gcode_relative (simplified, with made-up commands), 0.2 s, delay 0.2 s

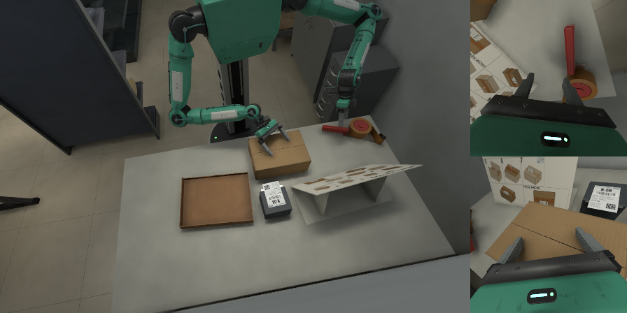R 524 17 119, 78 34 -53, 39 -92 0, 110. L 514 361 140, 41 -3 -91, -55 79 -27, 60. Base. Camera 1055 -326 1066, -50 11 -86, 33 94 -7

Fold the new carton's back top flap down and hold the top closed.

T2 G91 G1 X-5.0 Y9.1 Z-7.3 A2.3 B5.8 C7.6 S60.0
